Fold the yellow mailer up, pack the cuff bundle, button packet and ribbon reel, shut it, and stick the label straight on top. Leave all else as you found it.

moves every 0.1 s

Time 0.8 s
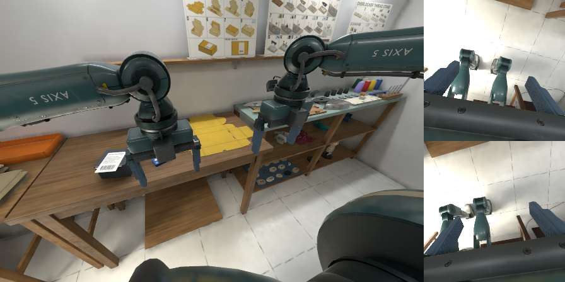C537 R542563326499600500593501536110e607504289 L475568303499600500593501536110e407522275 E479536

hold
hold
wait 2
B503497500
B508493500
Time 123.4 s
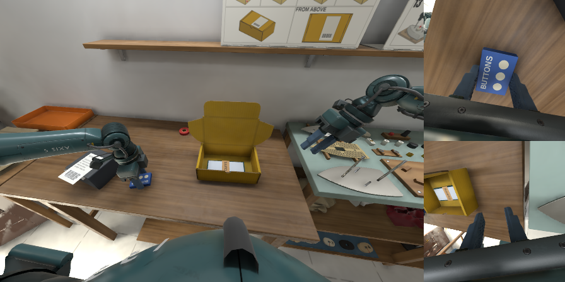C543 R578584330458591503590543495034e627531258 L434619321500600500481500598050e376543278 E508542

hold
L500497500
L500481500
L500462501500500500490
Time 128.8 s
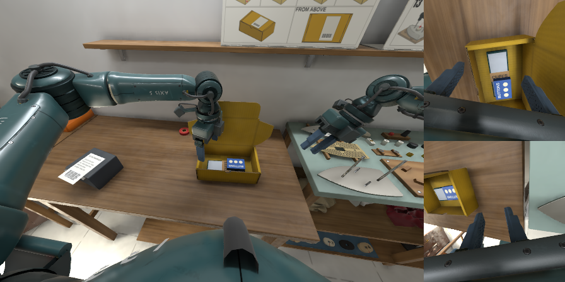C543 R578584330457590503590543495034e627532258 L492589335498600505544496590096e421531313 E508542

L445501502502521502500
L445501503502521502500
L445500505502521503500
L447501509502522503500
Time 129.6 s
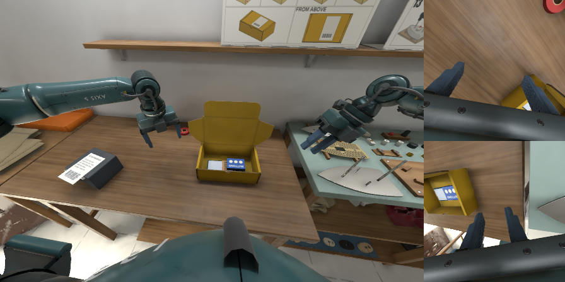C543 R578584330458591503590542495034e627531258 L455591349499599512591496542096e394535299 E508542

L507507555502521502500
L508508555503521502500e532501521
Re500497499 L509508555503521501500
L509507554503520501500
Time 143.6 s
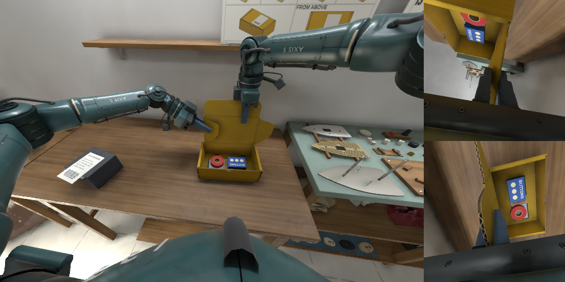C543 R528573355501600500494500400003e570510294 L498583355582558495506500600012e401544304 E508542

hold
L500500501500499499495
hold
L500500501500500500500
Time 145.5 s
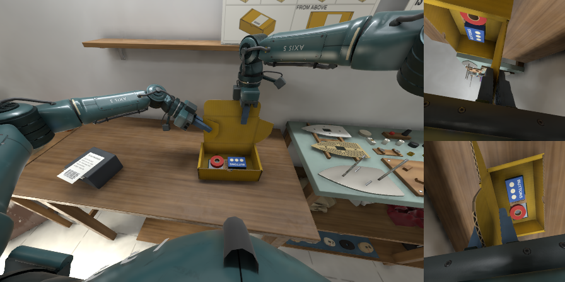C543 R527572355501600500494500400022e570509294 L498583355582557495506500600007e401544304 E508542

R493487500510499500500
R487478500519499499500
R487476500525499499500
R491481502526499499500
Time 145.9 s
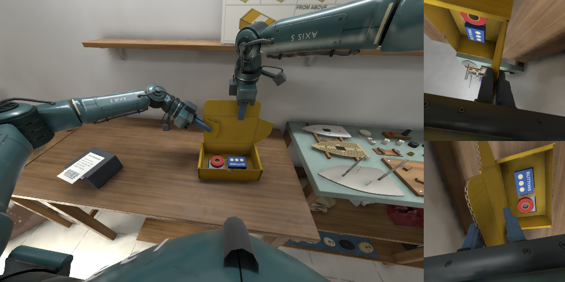C543 R523565355503597524495524403031e573500288 L498583355582557495506500600007e401544305 E508542

R496485504527499499500
R499489504527500499500
R500490503527500499500e500479482
R500491500525500499500e504489489
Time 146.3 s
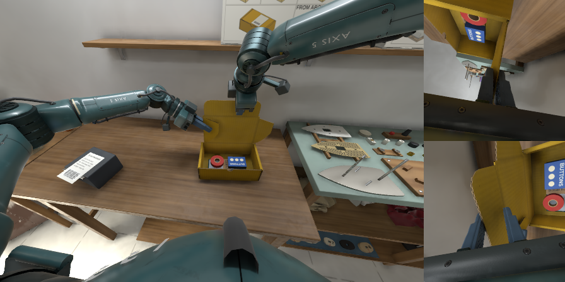C543 R522560356504583556496556417031e575489279 L498583355582557495506500600007e401544304 E508542

R499497492518499500500e508497494
R498503485511499500500e506499496
R498507480505500500500e502497496
R498511479
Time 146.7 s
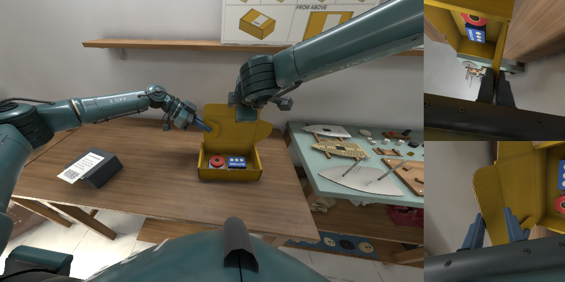C543 R522559352504566575497575434032e577488277 L498583355582558495507499600007e401544304 E508542

R499514479498500500500
R499517480496500500500
R499518482493500500500
R499519484489500500500
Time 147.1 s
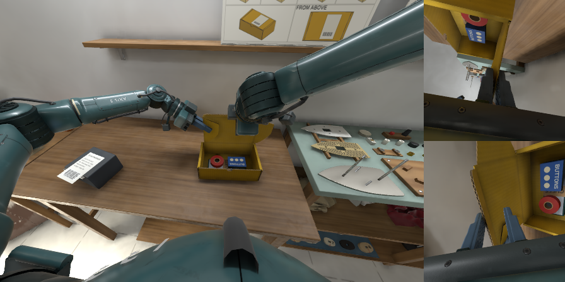C543 R522564344504569572497572431032e577488277 L498584355582558495507499600007e401544305 E508542

R499520487484500500500
R500520490480500500500
R500521495480500501500
R501523500482500501500
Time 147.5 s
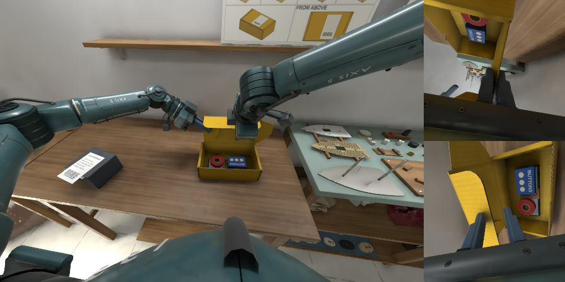C543 R521572340503584554497554416031e579492280 L498584355582558495507499600007e401544305 E508542

R501519505484500500500
R501512507485500500500
R500495501487501500500
R500479495488501500500
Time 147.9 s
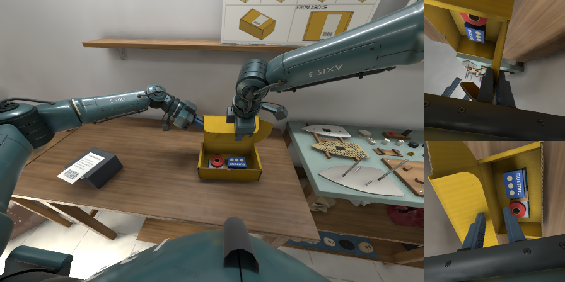C543 R521575341503593536496536407031e579497285 L498583355582557495506500600007e401544304 E508542

R500468494489500501500
R503468497488499503512
R515478503489499509500
R528489509490498517500e539518494
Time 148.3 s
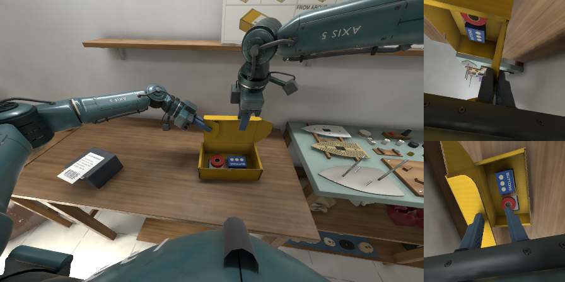C543 R524563340497598520495520402040e585498283 L498583355582557495506500600007e401544304 E508542

R538500512493498523500 L501500500
R542508514495498526500
R544511514497498527500
R545511515497498527500
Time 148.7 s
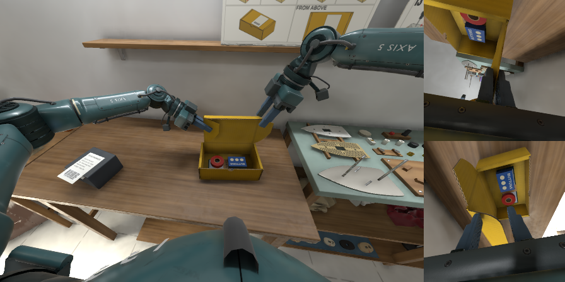C543 R541565345461591512494510401043e606514278 L498583355582557495506500600007e401544304 E508542

R545510515497498527500
R545509515496498527500
R545509515496498527500
R543508514497498526500
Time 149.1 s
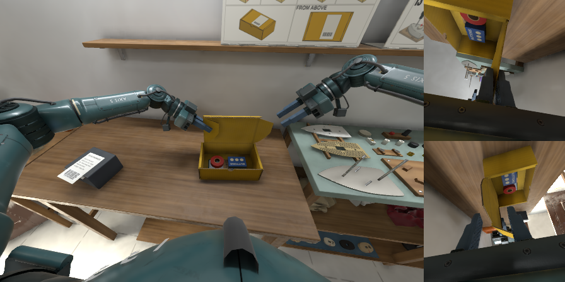C543 R560569352428569506494502400043e616532275 L498583355582557495506500600007e401544304 E508542

R527505508499498516500
R509502503500499506500
hold
hold
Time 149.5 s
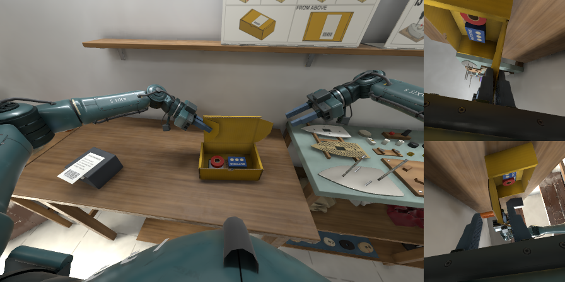C543 R567571354418558504496500400043e615538277 L498584355582557495506500600007e401544304 E508542

R500500500
hold
R498504509
R494513524500498500500
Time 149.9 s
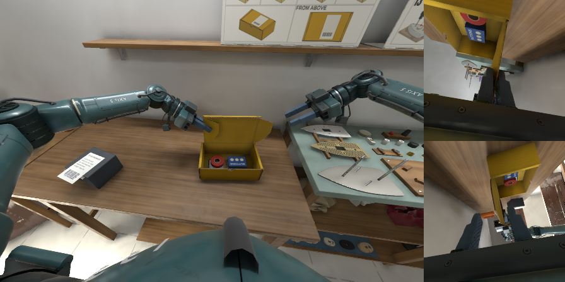C543 R567572357419558504496500400043e614538278 L498583356582557495506500600007e401544305 E508542

R489520533500497500500
R482522529500497500500
R476520521
R472517511
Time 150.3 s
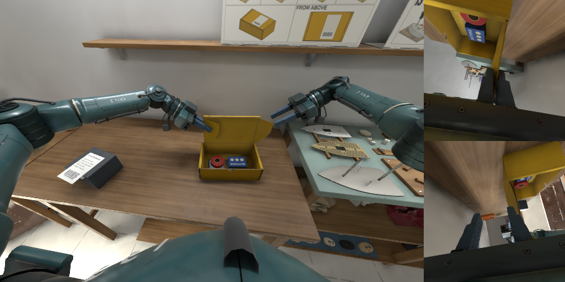C543 R559580367418558500500500400043e597543292 L498584355582557495506500600007e401544304 E508542

R474513501
R483508490e517497491
R493502483
R496499480
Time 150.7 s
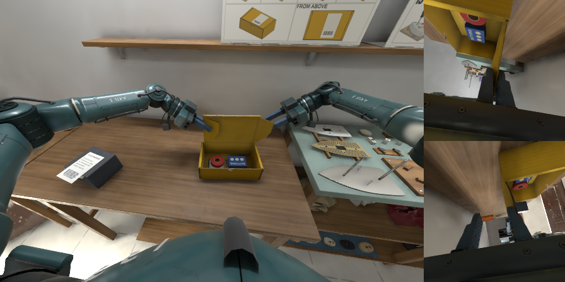C543 R552582363419558501499501400042e601543289 L498583355582557495506500600007e401544304 E508542

R493499481
R488500483
R484499486500499500497
R480499490
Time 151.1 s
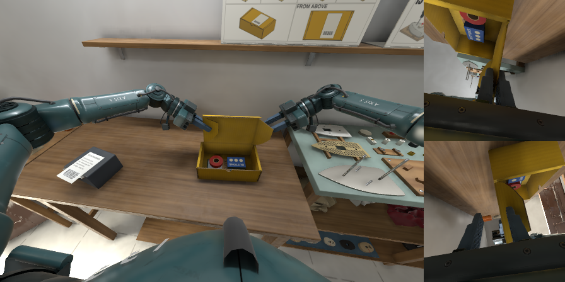C543 R548582356419559501500501400039e608541283 L497583355582557494507500600007e401544304 E508542

R479499494500500500495
R477499496
R478499498500500501488
R479500499
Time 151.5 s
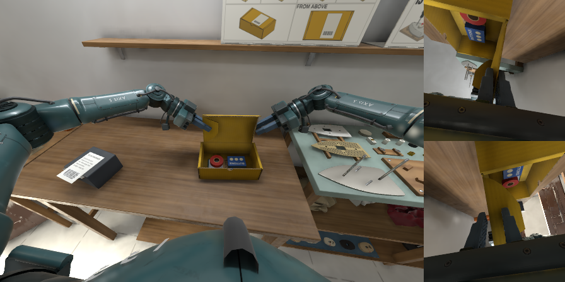C543 R540582355419558500500501400023e608541283 L497583356582558495506500600007e401544304 E508542

R482500501500500501488
R486500502
R490500502500500500493
R493500502500500500493
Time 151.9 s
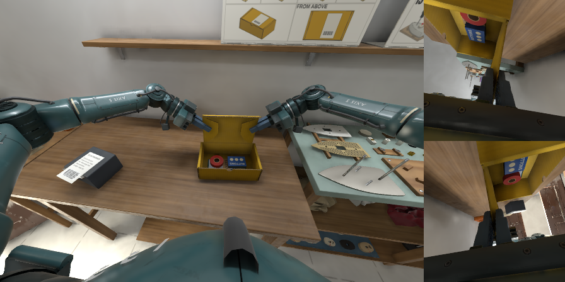C543 R536582355419559501499501400007e606541285 L497583355582558495506500600007e401544304 E508542

R495500502499500500497
hold
hold
R497500500500500501507
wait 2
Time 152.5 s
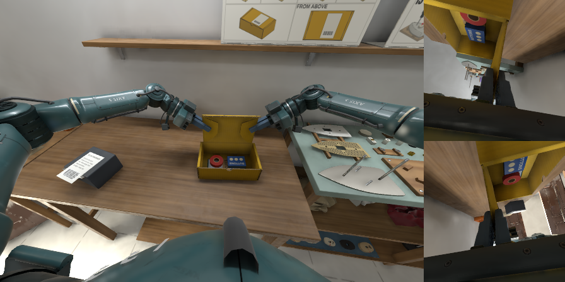C543 R535582356419558501499500400006e606541285 L497583356582558495506500600007e401544304 E508542

hold
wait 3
L502500499500498499517
L502500499500497499528
L500500499500497500500
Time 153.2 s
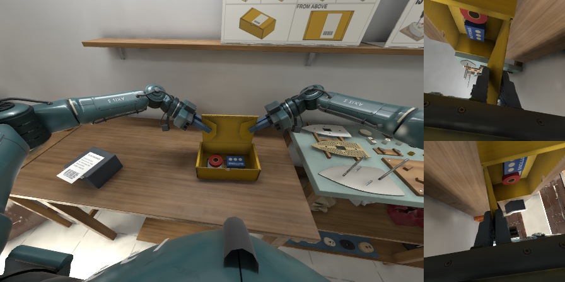C543 R535582356419558500499500400006e606541285 L497583355582557497504500600023e400544304 E508542

R499500501 L498500499500497500528
L498500497
L498501496500499500522
L498500495
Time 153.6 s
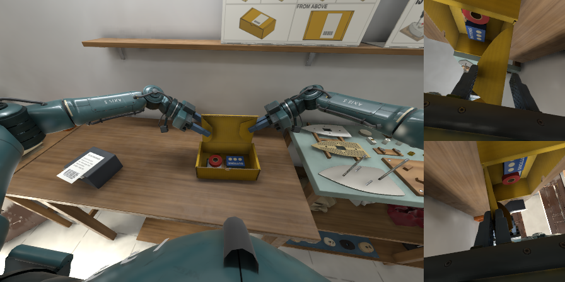C543 R534582356418558500499500400006e605541286 L496583354582557499501500600058e398543303 E508542

L497500494500500500515
L495500494
L494501494500500500514
L493501495
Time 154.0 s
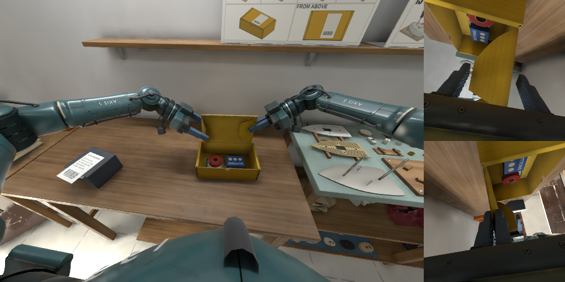C543 R534582356418558500499500400006e605541286 L494583351582557499501500600081e396543301 E508542

L493500495
L490498496
L486495497
L478490499
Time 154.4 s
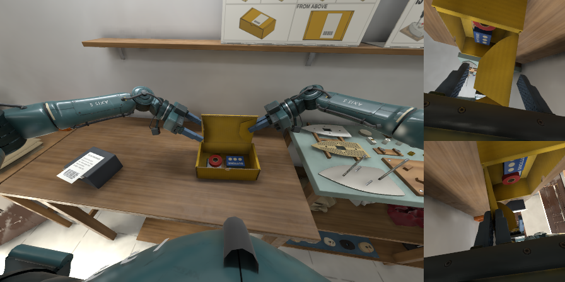C543 R534582356418558500499500400006e605541286 L489582350582557499501500600081e392543298 E508542

L472488502500500501520
L471495512500500505500
L474505523500500510500e506491505
L480517535500500515500e520491518
